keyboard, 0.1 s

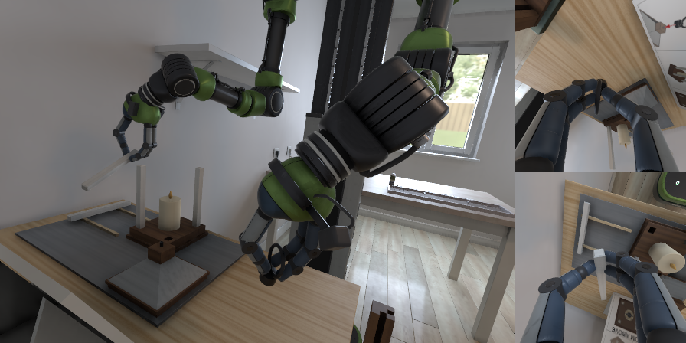R -312 118 635, -24 97 4, 96 24 -11, 7, tips 0 -13 144, 12 11 146, -12 12 146. L 40 184 301, -12 96 26, -95 -4 -29, 5, tips 0 10 145, 12 -12 148, -12 -11 147. Base. Camera 314, 2 20 98, 99 -11 0

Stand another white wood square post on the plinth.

R> d7 r11 s10 i3 q2 j1 x7 L> x5
